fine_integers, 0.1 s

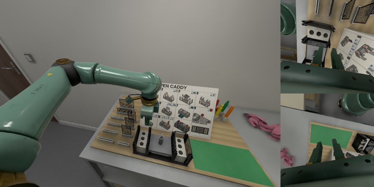R 434 -327 280, -1 0 -100, -58 81 0, 29. L 450 123 175, 1 0 -100, 98 18 1, 23. Base. Camera 150 35 546, 76 33 -56, 39 -92 0
43401,-32739,28035,9532,-29830,-30,2911,44969,12321,17513,20054,24068,63,2312,0,0,0

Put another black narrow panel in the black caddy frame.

43389,-32726,28048,9532,-29830,-6,2911,43581,17995,16424,20106,24156,71,2312,6,17,-2
